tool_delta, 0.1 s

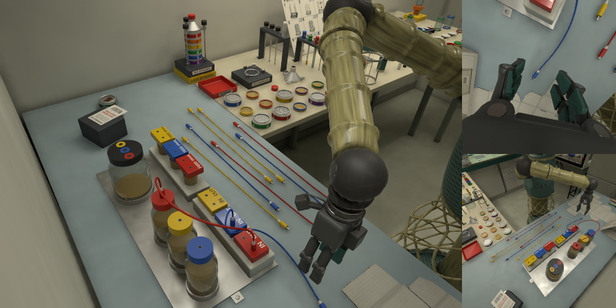R 188 601 408, -8 100 -1, 74 7 67, 60. Camera 737, 1 63 78, 100 -1 0

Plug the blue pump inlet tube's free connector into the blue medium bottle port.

R483497526493496508500
